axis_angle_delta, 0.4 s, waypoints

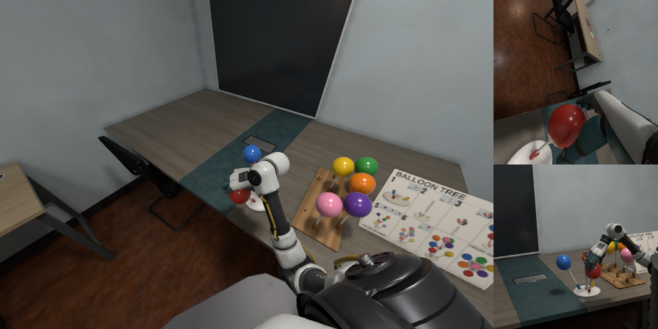R 445 -186 226, 34 -16 -93, 38 92 -2, 96, tips 15 -12 123, 21 105 125, 4 106 125, -12 107 122, -27 102 104. Base. Camera 72 -38 751, 66 -30 -69, -42 -91 0

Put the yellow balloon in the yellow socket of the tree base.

position: 10.5 -4.3 7.5; rotation: 0.28 -0.38 -0.88 27.8; thumb: 0.0 0.0 0.0; index: 0.0 0.2 0.0; middle: 0.0 0.0 0.0; ring: 0.0 0.0 0.0; little: -0.1 0.3 -0.2
base: 0.0 0.0 0.0
